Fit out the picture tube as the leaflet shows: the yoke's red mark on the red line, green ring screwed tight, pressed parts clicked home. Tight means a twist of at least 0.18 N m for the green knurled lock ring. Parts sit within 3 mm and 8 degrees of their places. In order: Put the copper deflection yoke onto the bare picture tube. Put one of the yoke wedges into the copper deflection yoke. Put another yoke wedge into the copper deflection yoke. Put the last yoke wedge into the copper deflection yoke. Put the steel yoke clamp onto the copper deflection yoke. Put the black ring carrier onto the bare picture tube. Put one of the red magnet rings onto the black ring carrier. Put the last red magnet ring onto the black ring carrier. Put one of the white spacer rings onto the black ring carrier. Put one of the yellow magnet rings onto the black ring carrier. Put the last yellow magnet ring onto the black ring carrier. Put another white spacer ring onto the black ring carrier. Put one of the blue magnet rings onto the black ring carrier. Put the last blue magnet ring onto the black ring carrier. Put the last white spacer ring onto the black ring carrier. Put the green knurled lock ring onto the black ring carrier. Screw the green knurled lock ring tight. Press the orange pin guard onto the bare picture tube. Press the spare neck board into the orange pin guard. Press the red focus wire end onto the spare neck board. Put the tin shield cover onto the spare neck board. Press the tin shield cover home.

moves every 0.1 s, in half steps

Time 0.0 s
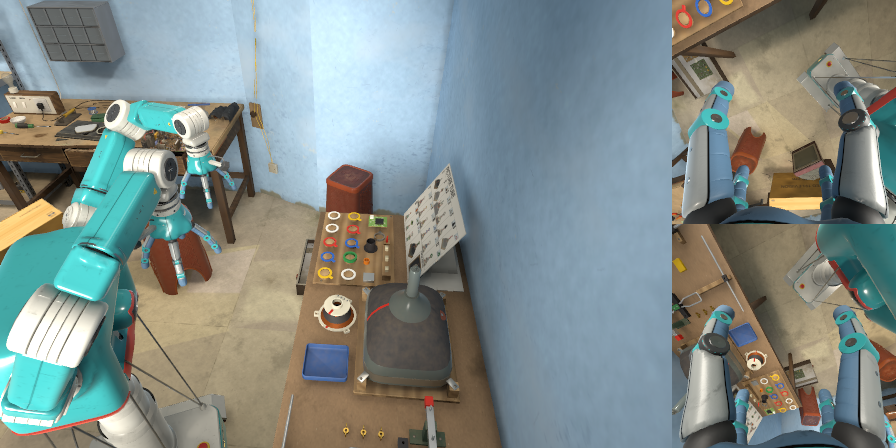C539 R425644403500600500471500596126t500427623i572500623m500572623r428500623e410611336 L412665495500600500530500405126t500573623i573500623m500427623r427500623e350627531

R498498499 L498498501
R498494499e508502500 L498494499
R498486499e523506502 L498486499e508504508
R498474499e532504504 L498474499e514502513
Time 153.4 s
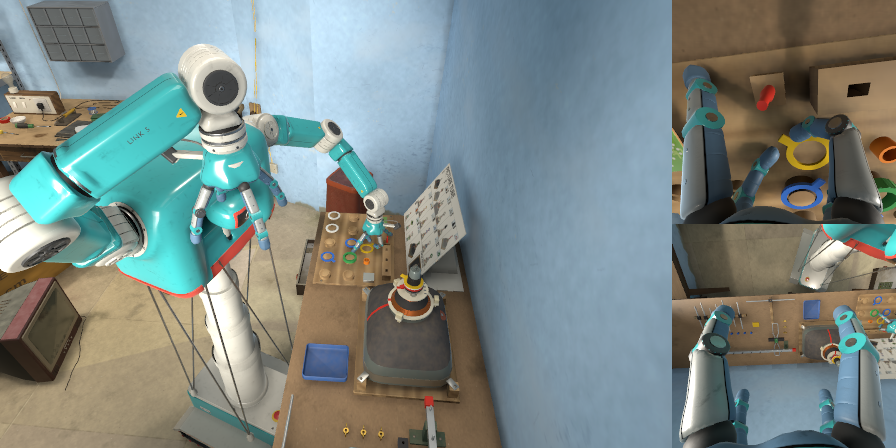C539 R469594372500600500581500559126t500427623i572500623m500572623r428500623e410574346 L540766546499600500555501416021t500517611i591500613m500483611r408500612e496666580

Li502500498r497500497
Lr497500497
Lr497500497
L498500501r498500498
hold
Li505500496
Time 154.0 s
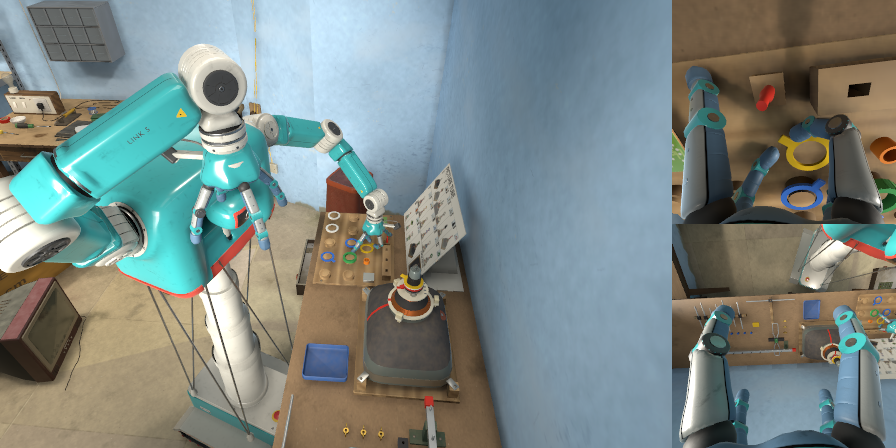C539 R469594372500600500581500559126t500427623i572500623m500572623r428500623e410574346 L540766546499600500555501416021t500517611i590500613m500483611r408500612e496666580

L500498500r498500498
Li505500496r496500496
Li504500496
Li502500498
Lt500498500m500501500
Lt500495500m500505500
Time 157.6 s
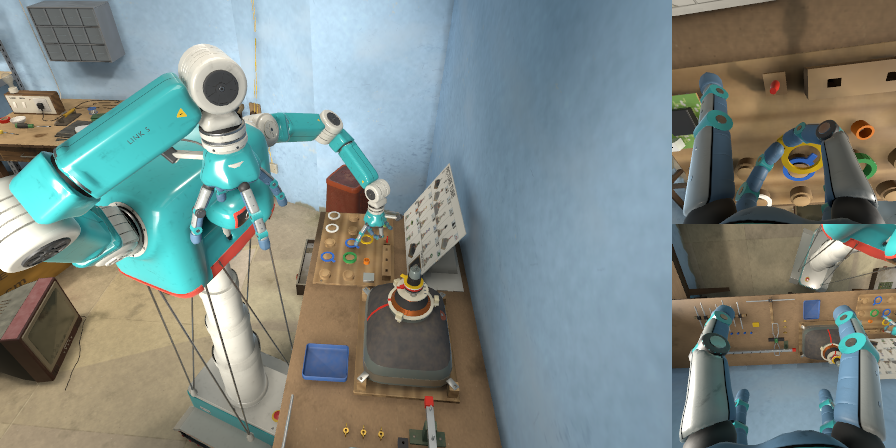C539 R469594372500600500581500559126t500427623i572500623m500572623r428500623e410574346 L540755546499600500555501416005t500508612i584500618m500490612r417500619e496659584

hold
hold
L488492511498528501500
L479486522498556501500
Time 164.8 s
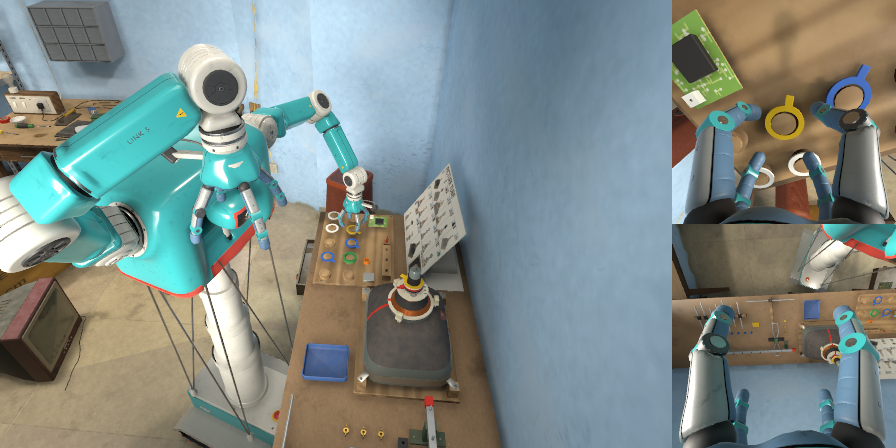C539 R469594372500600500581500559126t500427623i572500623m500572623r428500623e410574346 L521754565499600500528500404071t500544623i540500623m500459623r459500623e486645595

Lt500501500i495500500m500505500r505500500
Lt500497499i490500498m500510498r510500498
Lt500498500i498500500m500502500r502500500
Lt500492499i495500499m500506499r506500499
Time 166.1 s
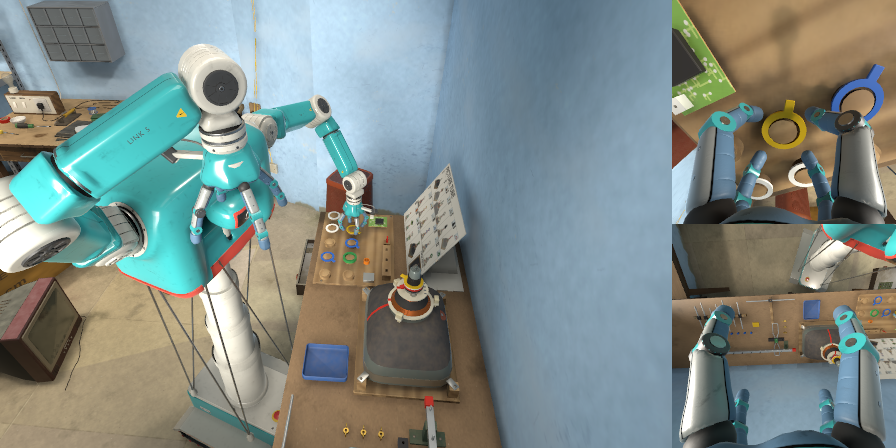C539 R469594372500600500581500559126t500427623i572500623m500572623r428500623e410574346 L521760566499600500528500404064t500538623i538500623m500462623r462500623e486650594

L498514501
hold
hold
Lt500496500i496500500m500505500r505500500
Lt500495500i495500500
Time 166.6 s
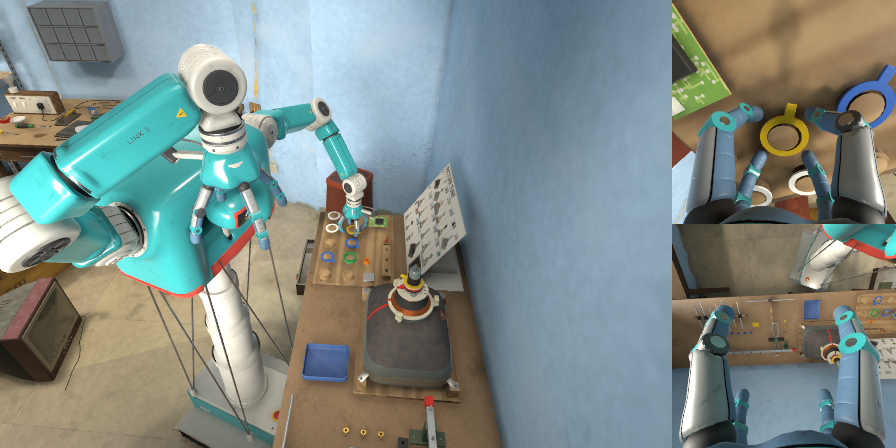C539 R469594372500600500581500559126t500427623i572500623m500572623r428500623e410574346 L521762566499600500528500404063t500538623i538500623m500462623r462500623e486652594

Li495500500m500505500r505500500
Lt500495500i495500500m500505500r506500500
Lt500495500i495500500m500505500r505500500
Lt500499500i498500499m500502499r502500499
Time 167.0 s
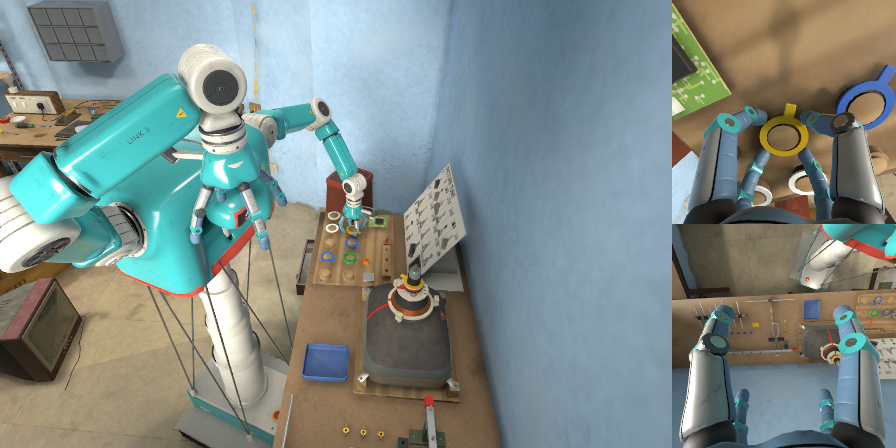C539 R469594372500600500581500559126t500427623i572500623m500572623r428500623e410574346 L521762566499600500528500404050t500532623i532500623m500468623r468500623e486652594

Lt500496499i493500498m500508498r507500498
Lt500493498i489500497m500511497r511500497
Lt500493498
hold
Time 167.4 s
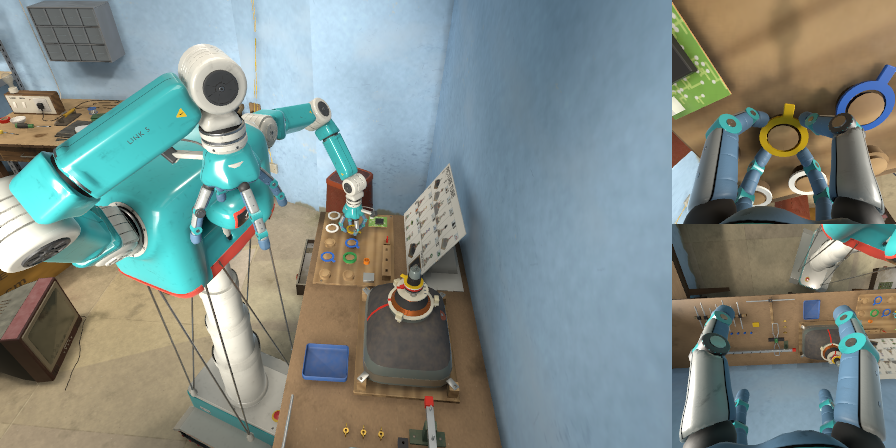C539 R469594372500600500581500559126t500427623i572500623m500572623r428500623e410574346 L521762566499600500528500404047t500530623i530500623m500470623r470500623e486652594

hold
L500476500499504498500
L499448498499510498500
L502420493498524499500
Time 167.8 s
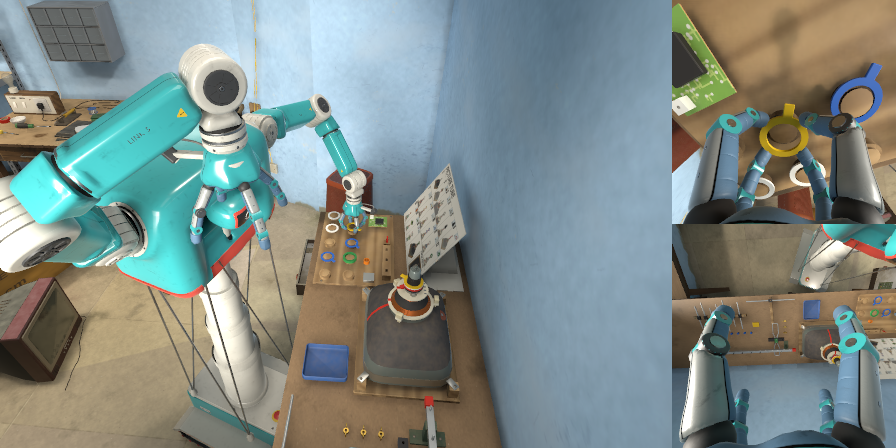C539 R469594372500600500581500559126t500427623i572500623m500572623r428500623e410574346 L521757565500600500525500403047t500530623i530500623m500470623r470500623e485647595

L505402478497536497500
L514406445497542495500
L521418414497544495500
L526426400497544495500
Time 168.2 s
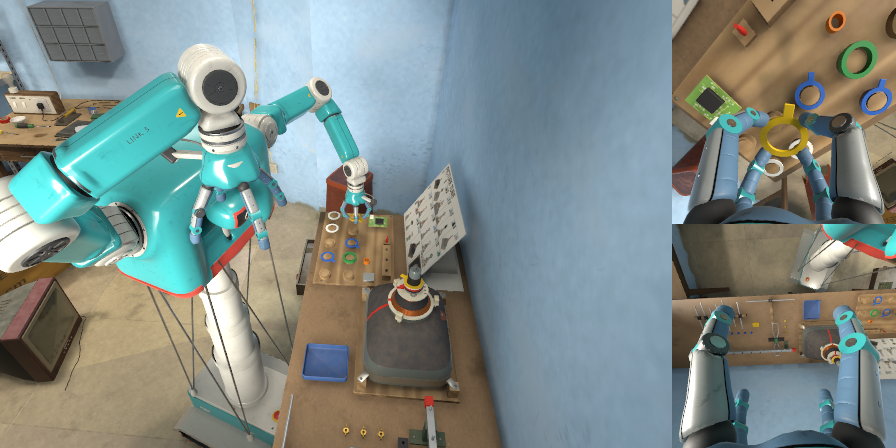C539 R469594372500600500581500559126t500427623i572500623m500572623r428500623e410574346 L524737554503600497494497400047t500530623i530500623m500470623r470500623e487634595

L528430395498544494500
L528432395498544494500e537514476
L526432396498544494500e542518470
L528430393498544494500e547522465
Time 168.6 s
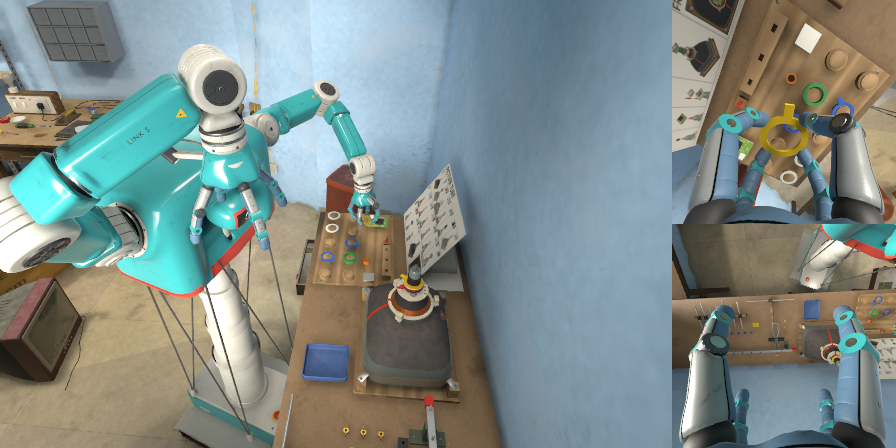C539 R469594372500600500581500559126t500427623i572500623m500572623r428500623e410574346 L530722530506600495461498408047t500530623i530500623m500470623r470500623e495636590

L526432396498542494500
L527432398498542494500
L528430395500544492500
L528430395500544492500
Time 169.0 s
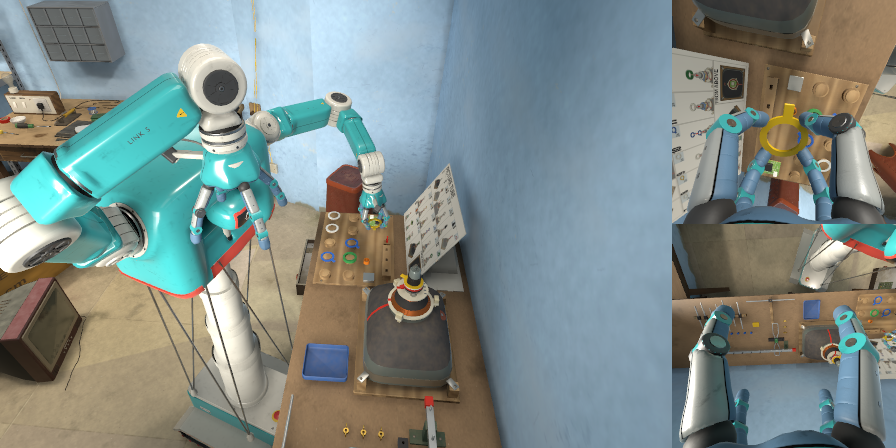C539 R469594372500600500581500559126t500427623i572500623m500572623r428500623e410574346 L536707507509599492433500426047t500530623i530500623m500470623r470500623e507642579

L526432396500542492500
L526430396500542492500
L526430396502544491500
L526432396502544491500
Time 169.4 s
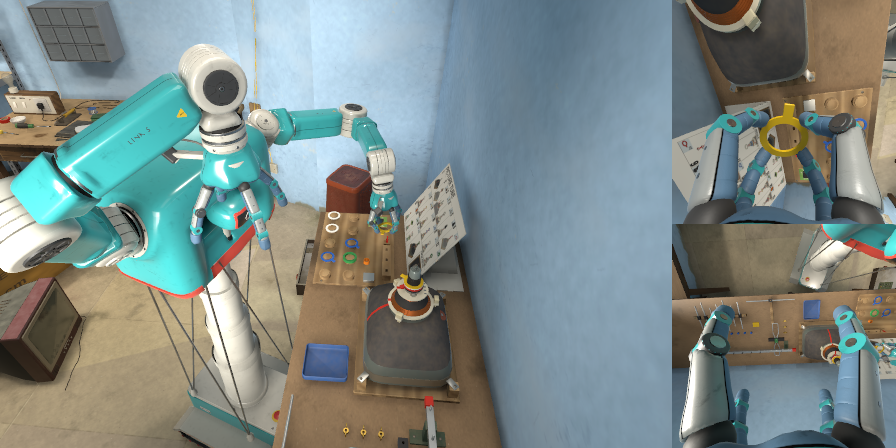C539 R469594372500600500581500559126t500427623i572500623m500572623r428500623e410574346 L543692484512599489412506452047t500530623i530500623m500470623r470500623e519643560

L526432396501542489500
L526432396501542489500
L526434396503542489500
L526452396503540489500
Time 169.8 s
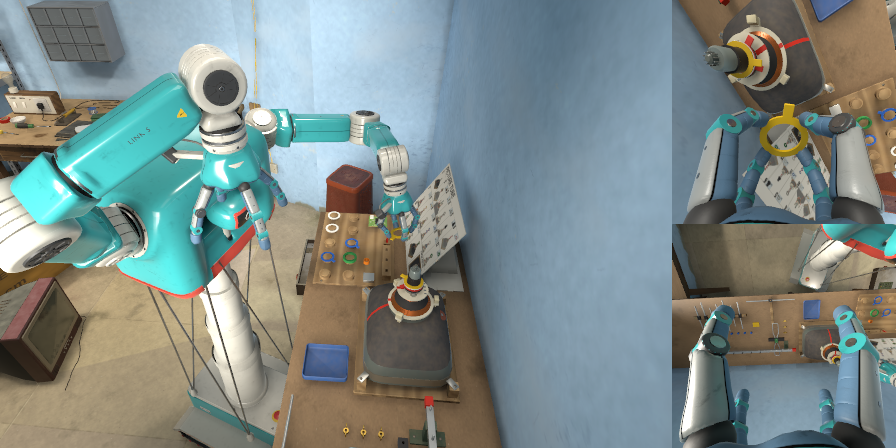C539 R469594372500600500581500559126t500427623i572500623m500572623r428500623e410574346 L549677460516598487402513484047t500530623i530500623m500470623r470500623e527638538

L527470398502538491500
L521486416500528494500
L516496436501514496500
L512504449501506496500
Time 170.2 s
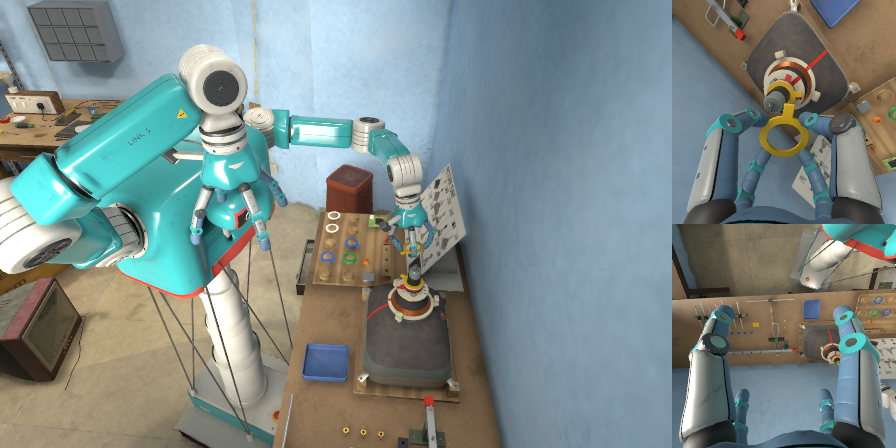C539 R469594371500600500581500559126t500427623i572500623m500572623r428500623e410574346 L554674441517597485402518504047t500530623i530500623m500470623r470500623e528635519

L510508458499502498500
L506514474
L502524491
L498530501
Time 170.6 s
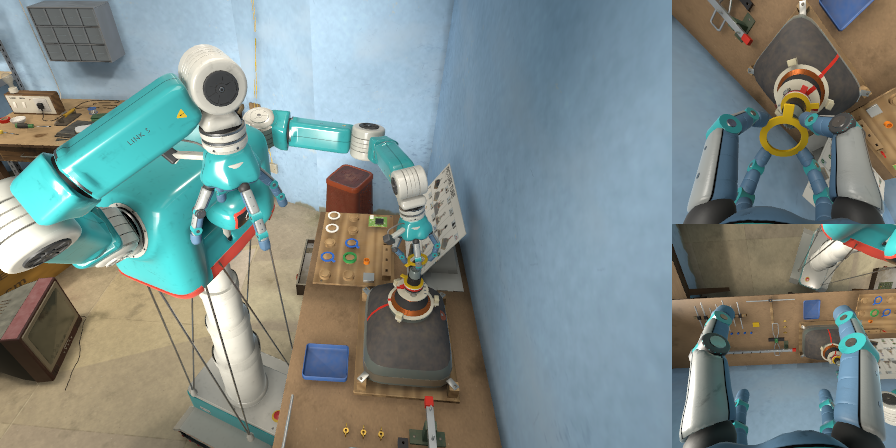C539 R469594371500600500581500559126t500427623i572500623m500572623r428500623e410574346 L556678435518597485402519505047t500530623i530500623m500470623r470500623e527636512

L499530502
L498528501
L498528501
L498530501
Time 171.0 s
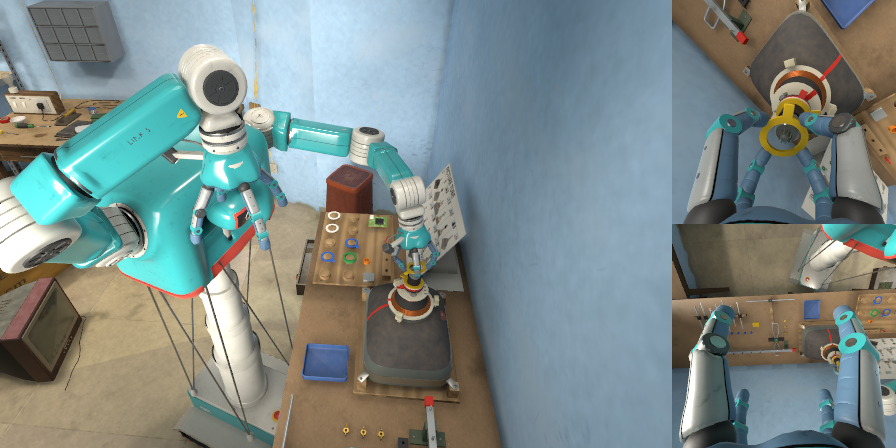C539 R469594371500600500581500559126t500427623i572500623m500572623r428500623e410574346 L556685435518597485402519505047t500530623i530500623m500470623r470500623e527640513

L496528501
L496516501
hold
hold
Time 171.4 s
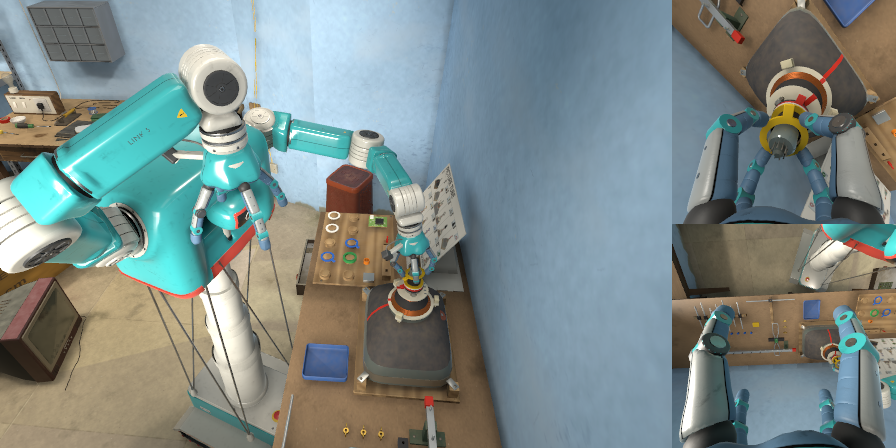C539 R469594372500600500581500559126t500427623i572500623m500572623r428500623e410574346 L555689435518597485402519505047t500530623i530500623m500470623r470500623e526642513

hold
hold
hold
L498494501
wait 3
L499500502500502500500
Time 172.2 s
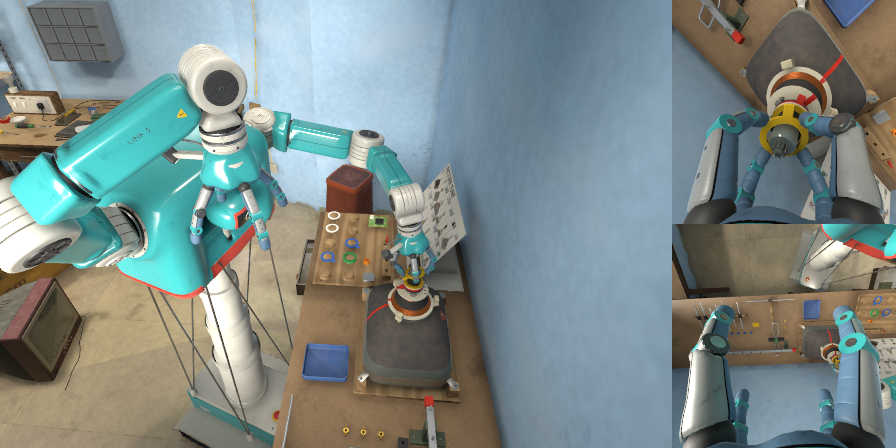C539 R469594372500600500581500559126t500427623i572500623m500572623r428500623e410574346 L555689435518597485402519505047t500530623i530500623m500470623r470500623e526642513

L495504503502506499500
L494506502502508499500
L498504501
L499500498i491501497r509501497
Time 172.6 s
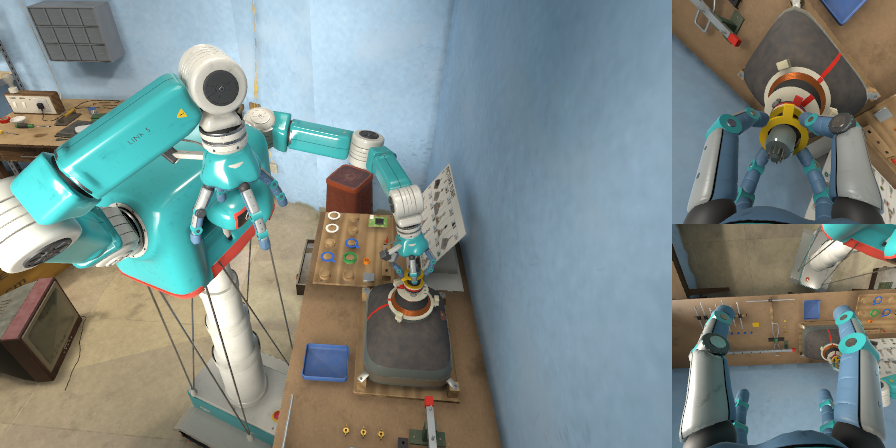C539 R469594372500600500581500559126t500427623i572500623m500572623r428500623e410574346 L555691435517597485402519509047t500530623i530500623m500470623r470500623e526642513

L501498498i491501497r509501497
L503498497503500505500i490501497r509501497
L503500497512500513500i491501497r509501497
L503502497518500520500i491501497r509501497
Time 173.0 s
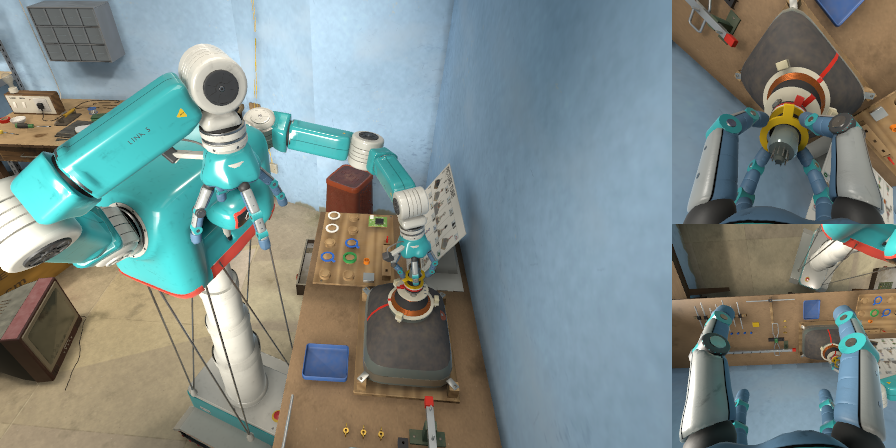C539 R469594372500600500581500559126t500427623i572500623m500572623r428500623e410574346 L556691434513599489401514510047t500530623i530500623m500470623r470500623e526642509

L503502497521500524500i491501497r509501497
L499502498518500520500i491501497r510501497
L498502501509500510500i491501497r510501497
L497504503i491501497r510501497
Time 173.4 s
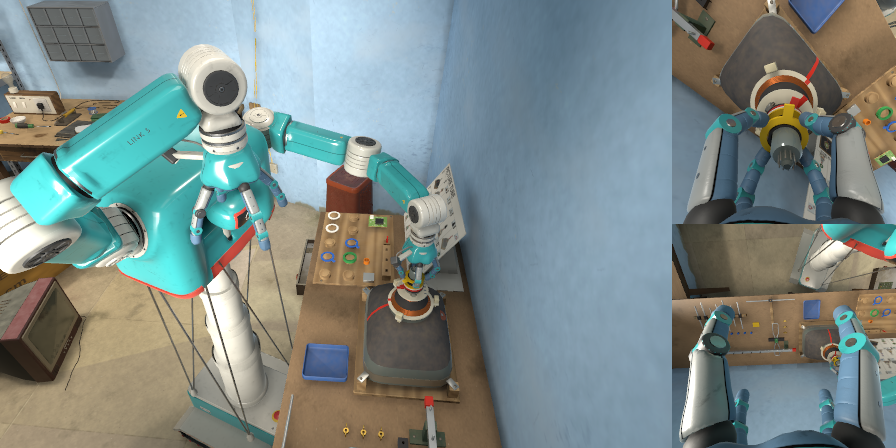C539 R469594371500600500581500559126t500427623i572500623m500572623r428500623e410574346 L556692434499600501401499511047t500530623i530500622m500471623r470500623e523640498

L497506503i491501497r510501497
L497506503i491501498r510501497
L498506501i491502498r510502497
L498506501i491502498r510502497
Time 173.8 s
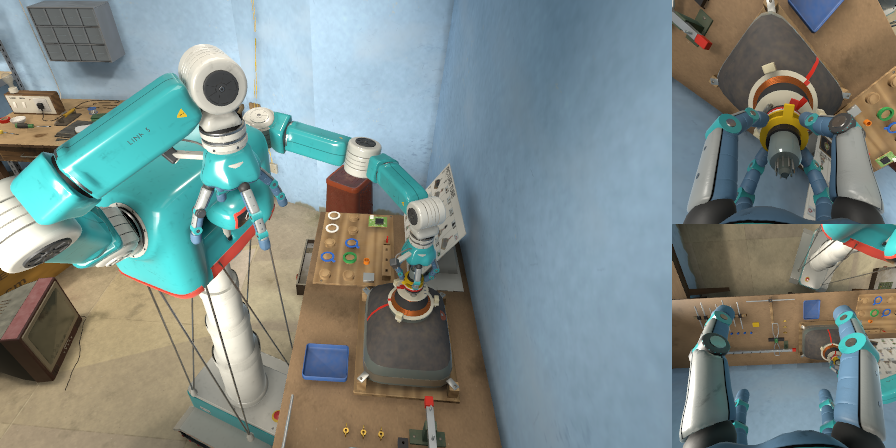C539 R469594372500600500581500559126t500427623i572500623m500572623r428500623e410574346 L556694434499600500401499511047t500530623i530500623m500470623r470500623e523641499

L498506501i491502497r509502497
L498506501i490502497r509502497
L498506501i490502497r509502497
L498504501i491502497r509502497
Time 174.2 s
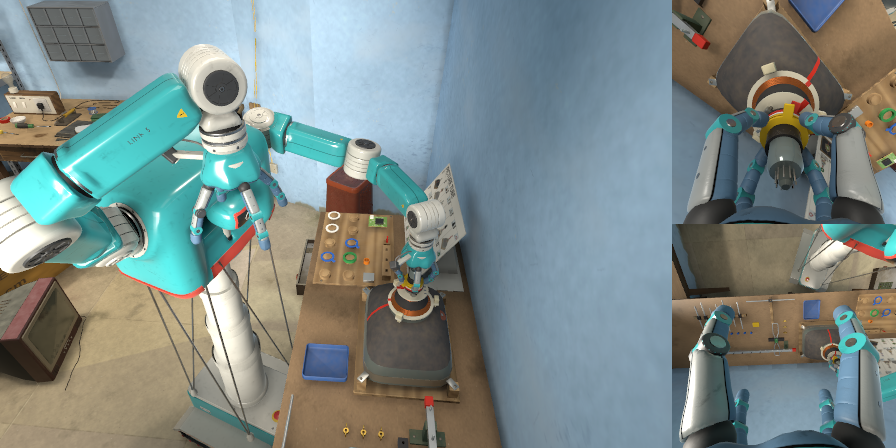C539 R469594372500600500581500559126t500427623i572500623m500572623r428500623e410574346 L556696434499600500401499511047t500530623i530500623m500470623r470500623e523642499

Li491502497r509502497
Li491502498r509502498
Li491502498r509502498
Li491502498r509502498
Li491502497r509502497
Lt500496499i492501498m500507498r508501498
Lt500498499i497501499m500503499r503501499
Lt500501500i501500500m500499500r499500500
Lt500502500i502500500m500498500r498500500
Lt500502500i502500500m500498500r498500500
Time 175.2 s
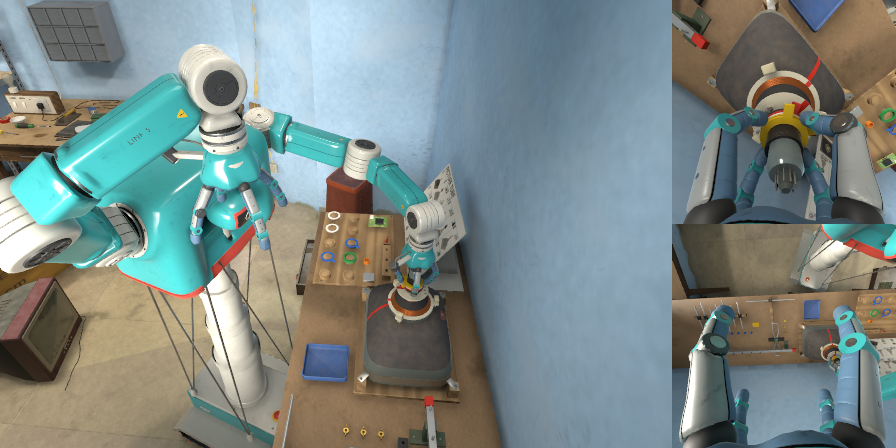C539 R469594372500600500581500559126t500427623i572500623m500572623r428500623e410574346 L556697434499600500401499511050t500532623i532500623m500469623r469500623e523642499

hold
L498494501t500503500i503500500m500497500r497500500
L498472501500496500500t500505500i506500500m500494500r494500500
L499444502500492500500t500503500i504500500m500496500r496500500
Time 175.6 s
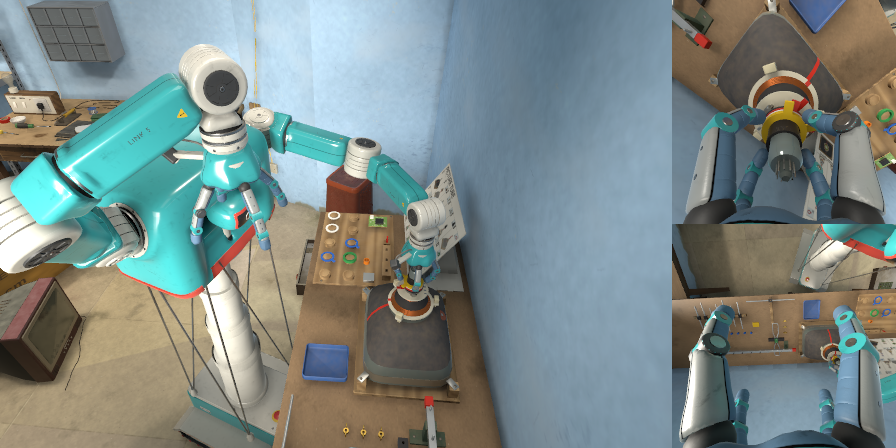C539 R469594372500600500581500559126t500427623i572500623m500572623r428500623e410574346 L556693434499600500400499509058t500536623i536500623m500465623r465500623e523641499

L495416512500482500500t500504500i504500500m500495500r495500500
L490404523500472500500i503500500
L475434556500470500500e521468571
L462478593500470500500e524490614
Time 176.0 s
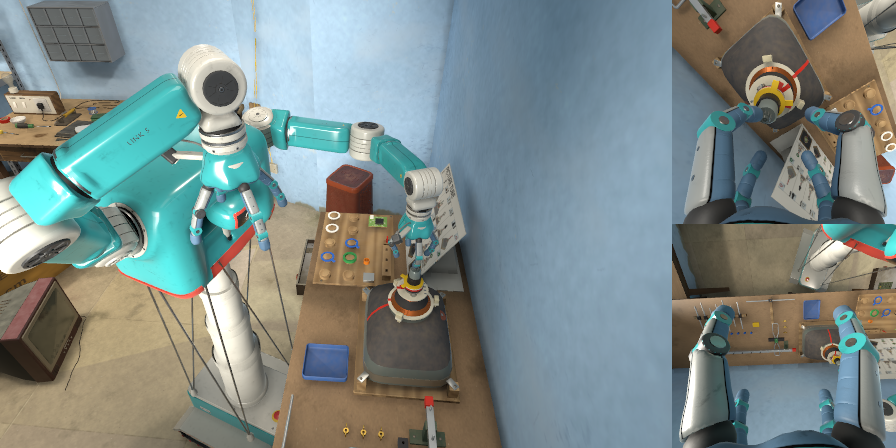C539 R469594371500600500581500559126t500427623i572500623m500572623r428500623e410574346 L552678443499600500401499489064t500539623i539500623m500462623r462500623e526633507

L455518611500470500500e515518628
L451542612500468500500e502528628
L452554610502468501500e492530618
L452558608502468501500
